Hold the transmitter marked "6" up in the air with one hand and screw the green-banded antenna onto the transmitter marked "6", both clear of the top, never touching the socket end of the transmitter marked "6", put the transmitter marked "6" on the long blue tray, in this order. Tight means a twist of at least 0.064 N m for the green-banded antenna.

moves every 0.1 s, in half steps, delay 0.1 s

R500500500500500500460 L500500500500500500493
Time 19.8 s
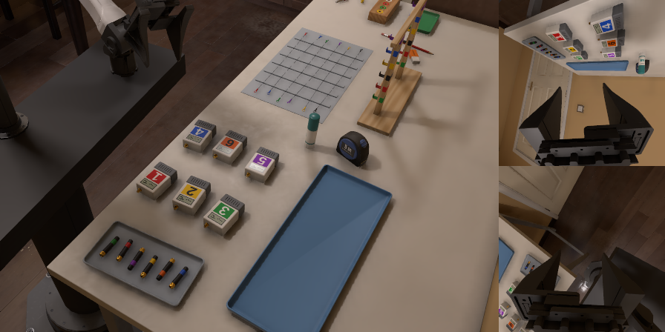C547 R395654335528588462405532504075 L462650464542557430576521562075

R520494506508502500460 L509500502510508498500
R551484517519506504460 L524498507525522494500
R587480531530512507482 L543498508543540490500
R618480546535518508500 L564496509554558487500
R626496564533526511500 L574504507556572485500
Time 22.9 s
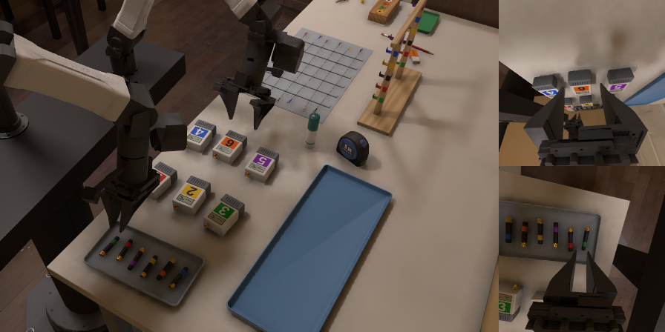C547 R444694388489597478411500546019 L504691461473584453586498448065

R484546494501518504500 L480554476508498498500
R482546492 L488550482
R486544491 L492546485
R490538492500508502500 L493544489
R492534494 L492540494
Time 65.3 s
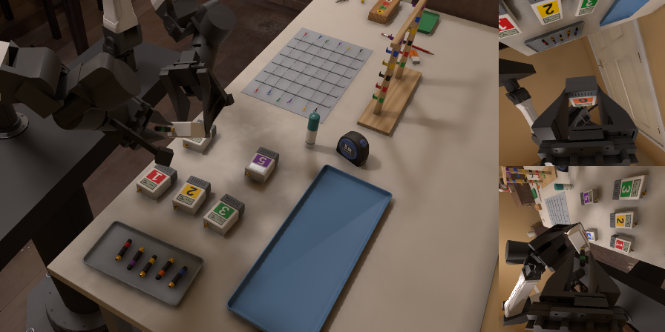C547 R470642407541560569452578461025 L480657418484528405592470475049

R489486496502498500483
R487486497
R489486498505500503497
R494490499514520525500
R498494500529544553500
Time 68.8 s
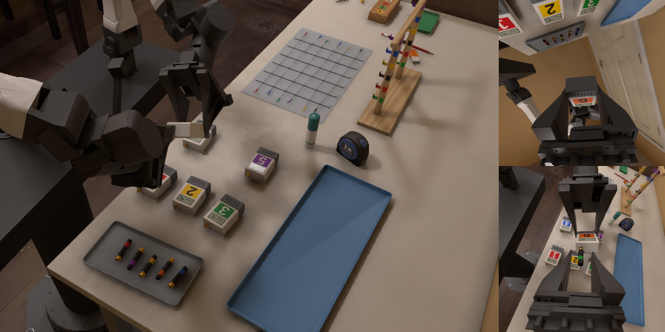C547 R469642408540560570591480465035 L480657418484528405593471475049

R500490498454430418500
R500496502441410397500
R496510501432398387500
R491520498424392380500
R491522496423390376500
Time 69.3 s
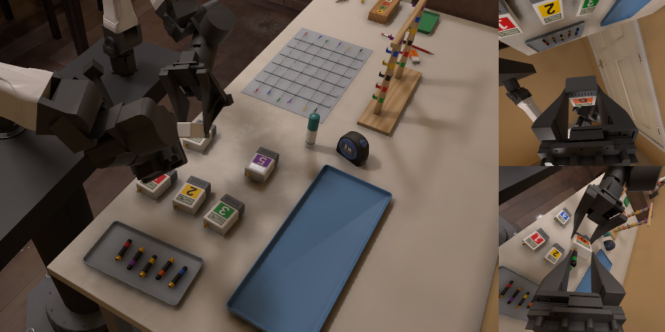C547 R470639408541559570576436509035 L480657418484528405592471476049

R492520492420388373500
R492512494420386371500
R492506494418386370500
R494514493418386370500
R500522490418388370500
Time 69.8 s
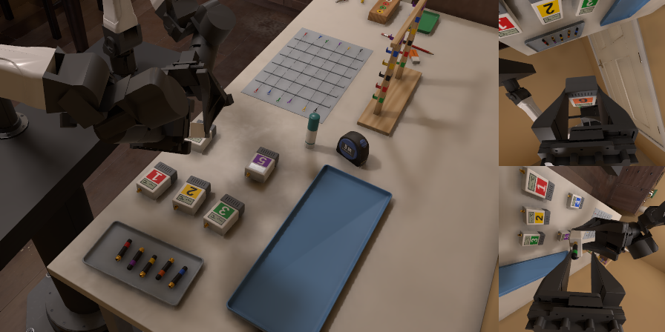C547 R469639408541558570496425565035 L480657418484528405592471476049

R501518487419388367500
R501506487419388365500
R503496487420388363500
R510490489422388360500
R516488490422386360500
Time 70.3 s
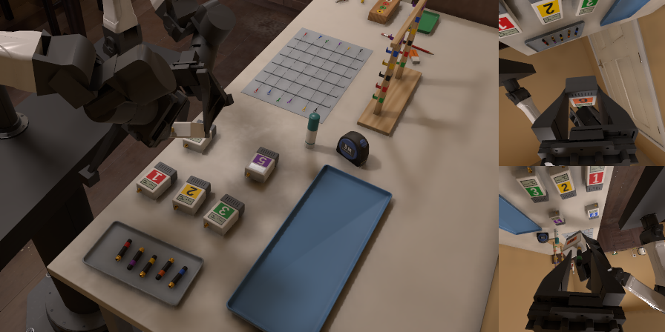C547 R467643408539560570420485558035 L480657418484528405592471476049

R518488490422388362491
R520486491425392366500
R519482493431398373500
R518478498437408383500
R516474500449420397500
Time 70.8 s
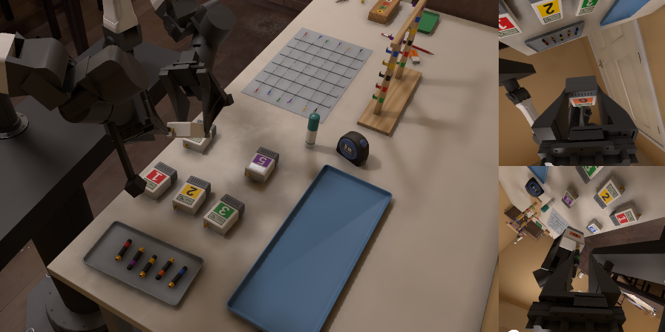C547 R467644406539560570418557496026 L480657418484528405592471476049

R513474503463440421500
hold
hold
hold
R502482500
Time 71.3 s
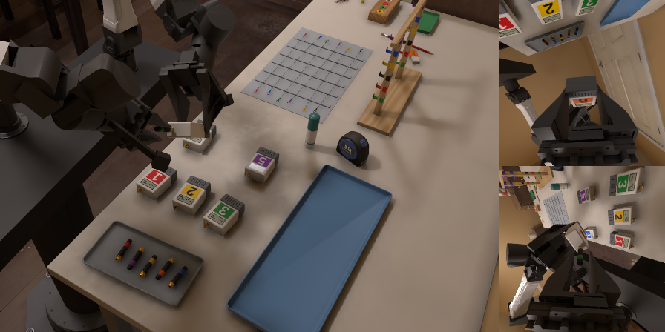C547 R469642406540560570448577463026 L480657418484528405592471476049

hold
hold
R498490500501500494491
R496492501499504496482
R496492501500504498500
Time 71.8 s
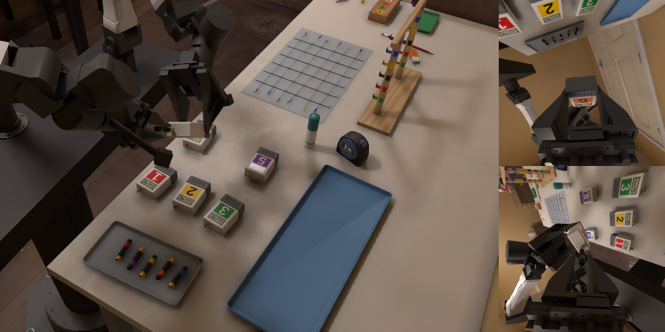C547 R469642407540560570450578462011 L480657418484528405592470476049

R498492500502508501497
R500494498514526523500
R501494498526546549500
R501494496543570578500
R503492493559588601500
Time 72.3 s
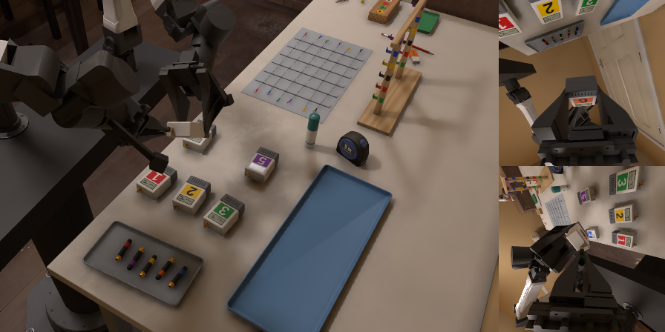C547 R469642407540560569440574471008 L480656418483527405592470475049

R501494496569600615500
R500496498574606622500
R496494501575610626500
R494494501578612627500
R494492501578612629500
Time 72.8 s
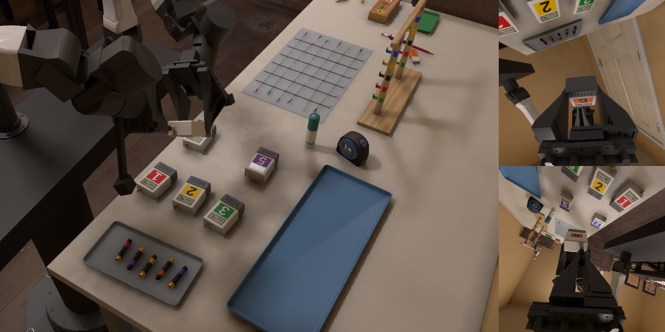C547 R469642406540560569408523533008 L481656418484527405592470476049

R494492501578612629500
R497496503578612629500
R499502502579612631500
R499504502579612631500
R499502502579612633500
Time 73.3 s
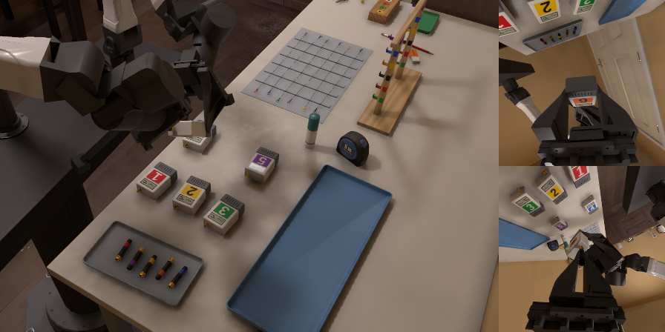C547 R469642407541559569454447572008 L481656418484527405592470476049

R499496502579612633500
R496490501581610631500
R498488500580608629500
R498488500579606623500
R500484500571598615500
